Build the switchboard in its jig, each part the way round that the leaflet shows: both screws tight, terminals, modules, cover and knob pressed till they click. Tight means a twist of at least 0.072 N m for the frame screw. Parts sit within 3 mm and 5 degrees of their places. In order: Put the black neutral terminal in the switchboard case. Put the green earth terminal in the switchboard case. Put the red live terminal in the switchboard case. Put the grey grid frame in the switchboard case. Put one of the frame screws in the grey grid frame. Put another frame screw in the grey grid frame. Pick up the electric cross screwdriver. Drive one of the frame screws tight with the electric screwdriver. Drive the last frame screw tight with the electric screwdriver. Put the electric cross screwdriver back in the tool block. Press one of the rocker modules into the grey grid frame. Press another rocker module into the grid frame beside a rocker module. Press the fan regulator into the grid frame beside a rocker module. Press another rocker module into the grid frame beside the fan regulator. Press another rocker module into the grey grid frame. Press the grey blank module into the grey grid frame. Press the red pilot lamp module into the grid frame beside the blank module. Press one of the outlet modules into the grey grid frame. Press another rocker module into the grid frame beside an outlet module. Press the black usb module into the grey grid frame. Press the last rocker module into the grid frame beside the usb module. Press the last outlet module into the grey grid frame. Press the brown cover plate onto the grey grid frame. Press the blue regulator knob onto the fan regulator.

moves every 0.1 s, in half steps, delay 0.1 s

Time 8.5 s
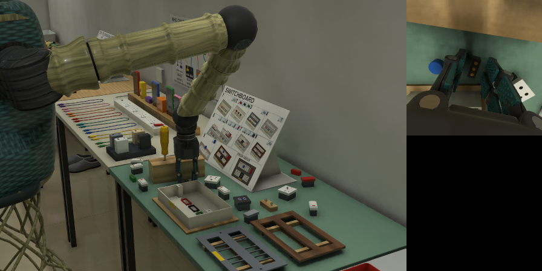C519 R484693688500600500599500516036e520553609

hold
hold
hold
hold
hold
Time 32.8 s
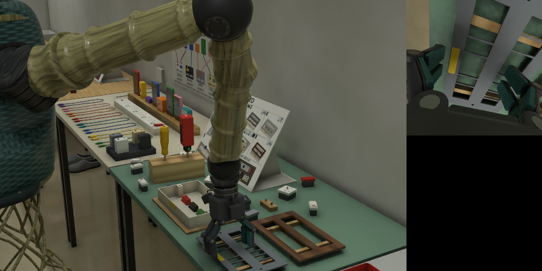C519 R514693571505599488589501546099e509533516

R497500500501500499478
hold
R499498501500500500500
hold
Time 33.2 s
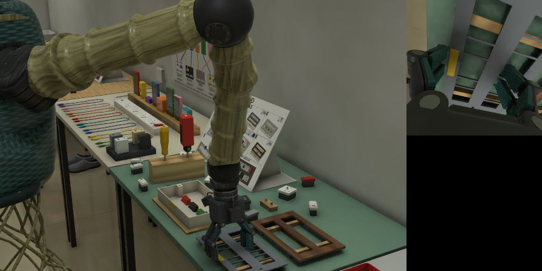C519 R514694571506599489589500546087e509534515

hold
hold
R499480501
R497458506
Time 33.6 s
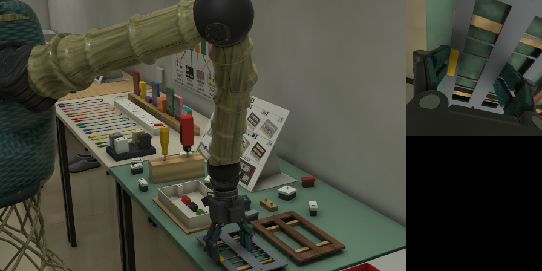C519 R514694571506599489589500546087e508532515

R490432521e480442511
R479420542e480438519
R465426576e495452541
R451444605e516472568
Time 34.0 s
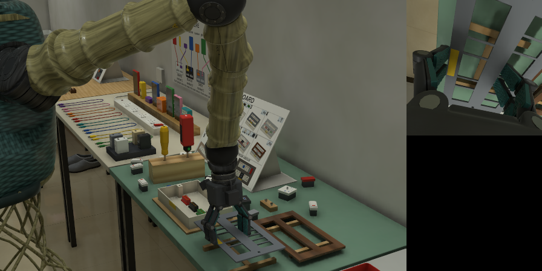C519 R511679577506599489589500546087e505520520

R444466620e531488593
R441480626e536498610
R439488627e534504622
R439494627e530506629
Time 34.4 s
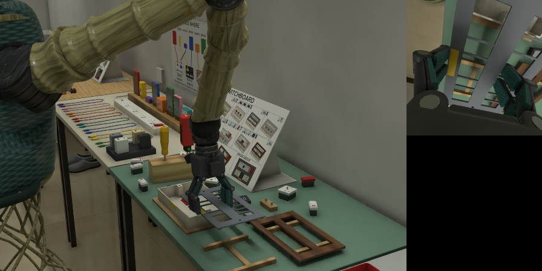C519 R499672603506599487589500545087e512518544

R439502628e524512638
R442510625e519518638
R450524609e513528629
R459538587e512538608
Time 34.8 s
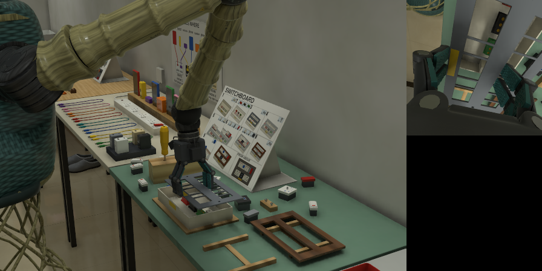C519 R487673630506599487589500545087e516522575

R475544552e511542570
R490540521
R499524504
hold
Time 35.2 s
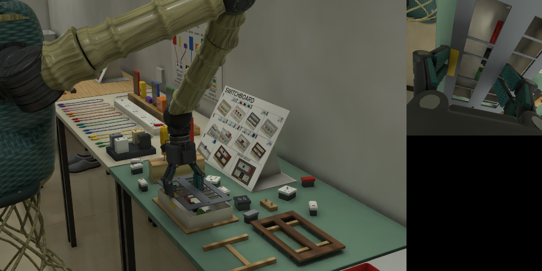C519 R483682639506599488589500545087e518528586

R499500501
hold
hold
hold
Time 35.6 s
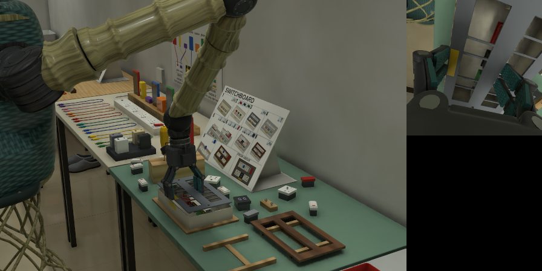C519 R483682639506599488589500546087e518529586

R500500500
R500504500501500499500
R500508500
R500508500
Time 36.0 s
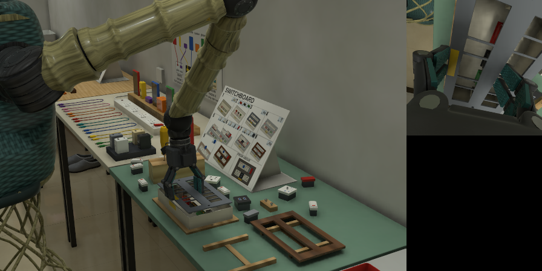C519 R483683639506599489589500546087e519529586

R500508500
R500508500
R500508500
R499508501
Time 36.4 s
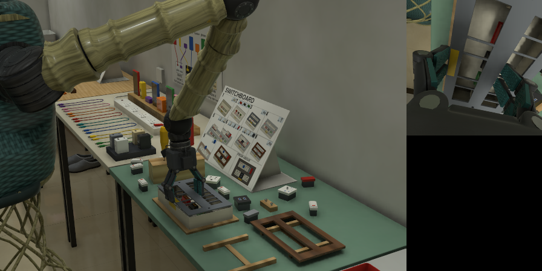C519 R483685639506599489589500545087e519531587

R499508501
R500508500
R500498500
hold
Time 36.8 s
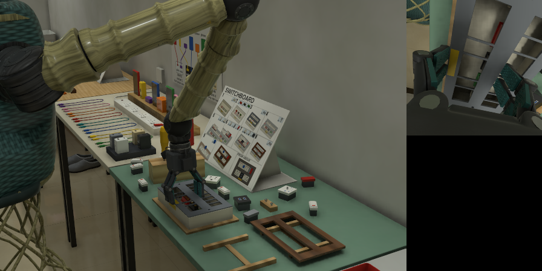C519 R483686639506599489589500546087e519531588

R500500500
hold
hold
hold
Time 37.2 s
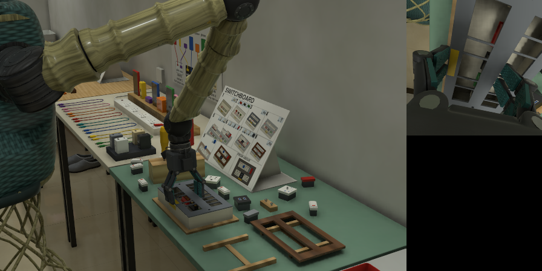C519 R483686639506599489589500546087e519531588

R500500500501500499511
hold
hold
hold
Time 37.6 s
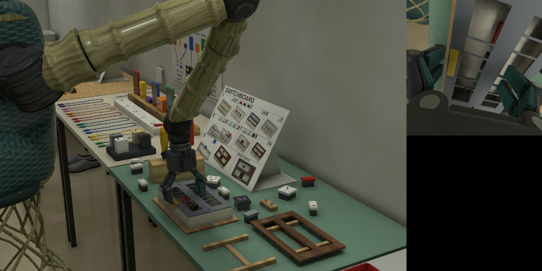C519 R483686639507599489589499546098e519531588

R500496500
R500480500
R507462502500500500494
R532450508501500501500e489460460
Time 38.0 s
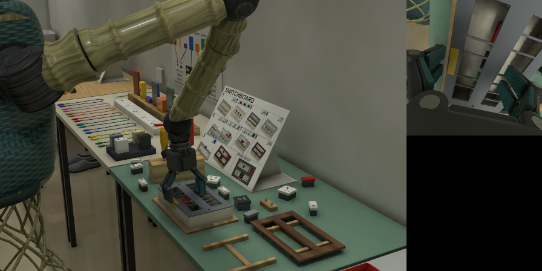C519 R483683639507599489589499546098e518527586

R566446514503500503475e491464442
R600458520506500503500e497480433
R621474525506502503460e503500439
R632488528506502503463e510518446
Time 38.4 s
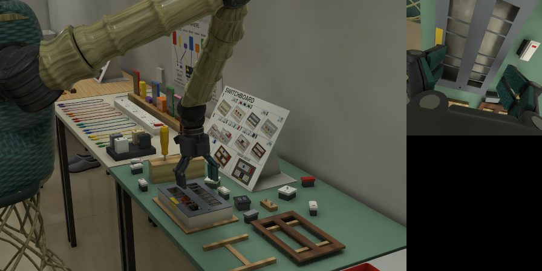C519 R500673643505600492589499545079e517523573

R634494530507500504467e514530456
R632504528508500503500e516540468
R628514527507502502485e517548483
R613528525506502500500e518554496
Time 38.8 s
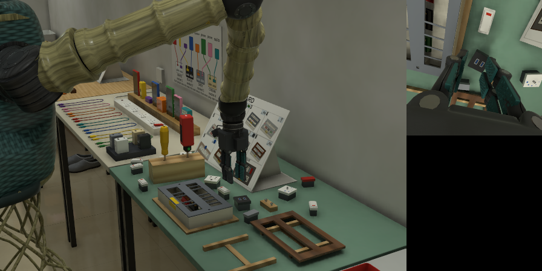C519 R529673649501600497589500545030e521532566

R586538520506500500500
R551544512
R520540506
R501524501
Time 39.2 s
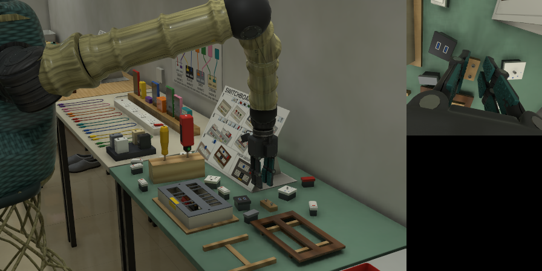C519 R545681652500600500590500544026e524541568

hold
hold
R497500500
hold
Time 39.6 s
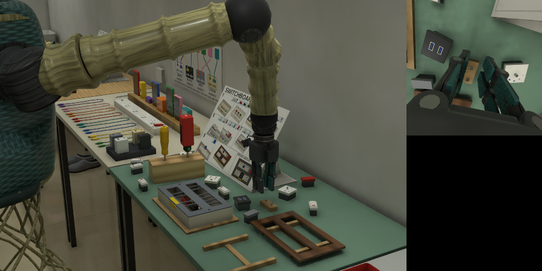C519 R545683652501600500590499544026e524541569

hold
hold
R497498503
hold
